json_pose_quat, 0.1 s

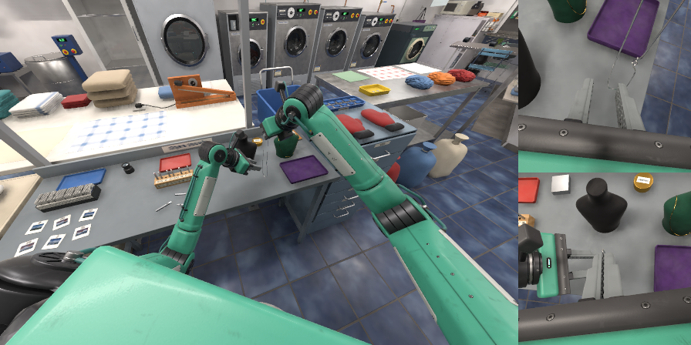R 627 144 1117, 41 49 -77, 76 -65 -1, 1. L 620 188 970, 58 -49 -65, -65 -76 -1, 28. Camera 133 25 1456, 67 20 -72, 29 -96 0
{"right": {"position": [0.627, 0.144, 1.117], "rotation": [0.147, -0.856, -0.391, -0.305], "gripper": 0.001}, "left": {"position": [0.620, 0.188, 0.970], "rotation": [0.144, 0.850, -0.316, 0.395], "gripper": 0.028}}

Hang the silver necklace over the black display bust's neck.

{"right": {"gripper": 0.005}, "left": {"position": [0.637, 0.171, 0.970], "rotation": [0.144, 0.850, -0.316, 0.396]}}
